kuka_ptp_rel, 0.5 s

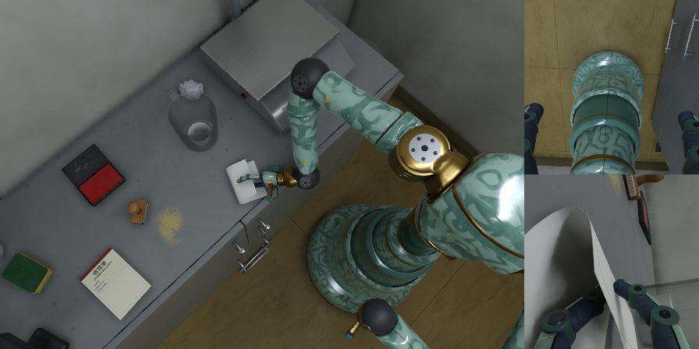R joints 83 89 -140 125 -26 -84 150, 279 -432 28, 68 -66 -32, 5 -39 92, 0, tips 0 -4 98, 0 6 99. L joints 70 22 -87 114 -113 93 0, 303 -5 26, 0 0 -100, 0 -100 0, 83, tips 0 50 96, 0 -49 97. Torso joints 396. Camera 447 -188 1015, -21 -22 -95, -72 69 0

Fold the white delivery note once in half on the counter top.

R: PTP_REL {A1 -0.23, A2 2.23, A3 0.26, A4 2.41, A5 -1.01, A6 -0.41, A7 -6.21}
R: GRIP(0.2)
